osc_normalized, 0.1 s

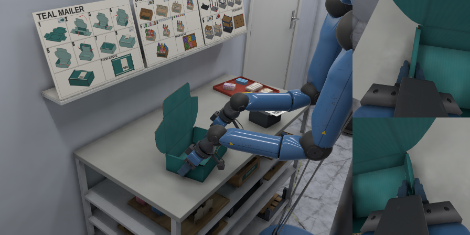R 501 -59 57, 52 -10 -85, -21 -98 -1, 21. L 549 175 25, 55 -3 -84, -20 -97 -10, 18. Base. Camera 258 1202 840, 26 -84 -48, -95 -30 0

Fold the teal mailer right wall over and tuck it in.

[0.001, -0.013, -0.017, -0.043, -0.022, -0.003, 0.65, 0.001, -0.001, -0.003, 0.000, 0.000, 0.000, 0.66, 0.000, 0.000, 0.000]
